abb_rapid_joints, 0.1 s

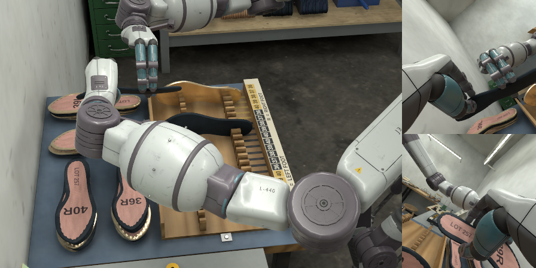R joints 62 38 -38 91 128 -63 -74, 694 -55 176, 0 73 -68, -3 68 73, 51, tips 21 21 153, 30 92 155, 6 92 155. L joints 83 34 -62 78 141 -52 -79, 790 -24 205, 4 -71 -70, -2 70 -71, 8, tips 22 -42 153, 30 -69 155, 6 -71 155. Torso joints 478. Base. Camera 712 1062 993, -10 -75 -66, -99 12 1
T_ROB_R: MoveAbsJ [62.2,38.4,-37.8,91.2,128.2,-62.8,-74.1], vmax, fine, tool0;
T_ROB_R: g_MoveTo 51.2;
T_ROB_R: Set_thumb [21.4,20.5,153.3];
T_ROB_R: Set_index [29.7,91.8,154.5];
T_ROB_R: Set_middle [5.8,92.4,154.6];
T_ROB_L: MoveAbsJ [83.3,34.2,-61.9,78.0,140.9,-52.1,-79.3], vmax, fine, tool0;
T_ROB_L: g_MoveTo 7.8;
T_ROB_L: Set_thumb [21.8,-41.6,153.1];
T_ROB_L: Set_index [29.8,-68.8,155.3];
T_ROB_L: Set_middle [5.6,-70.8,154.7];
Set_torso [478.0];
Set_base [0.0,0.0,0.0];

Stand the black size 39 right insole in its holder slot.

T_ROB_R: MoveAbsJ [62.1,38.4,-37.8,91.2,128.2,-62.8,-74.2], vmax, fine, tool0;
T_ROB_R: g_MoveTo 36.3;
T_ROB_R: Set_thumb [22.6,42.5,149.9];
T_ROB_R: Set_index [29.6,78.2,152.2];
T_ROB_R: Set_middle [6.0,83.9,152.5];
T_ROB_L: g_MoveTo 0.0;
T_ROB_L: Set_thumb [21.8,-45.6,153.1];
T_ROB_L: Set_index [29.8,-66.8,154.2];
T_ROB_L: Set_middle [5.6,-64.8,154.7];
Set_base [-0.1,0.0,0.0];
